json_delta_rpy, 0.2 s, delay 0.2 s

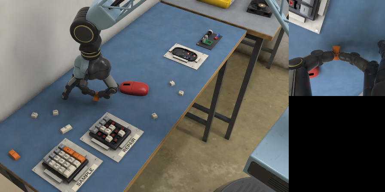R 698 307 37, 1 1 -100, 87 50 1, 8, tips 0 -18 158, 30 103 172, 0 13 160, -30 103 172. Base. Camera 83 747 780, 47 -53 -71, -74 -67 1

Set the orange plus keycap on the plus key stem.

{"arm": {"position": {"x": -28.2, "y": 9.4, "z": 7.0}, "rotation": {"roll": 0.0, "pitch": 0.2, "yaw": 15.5}, "grip": 0.00}}
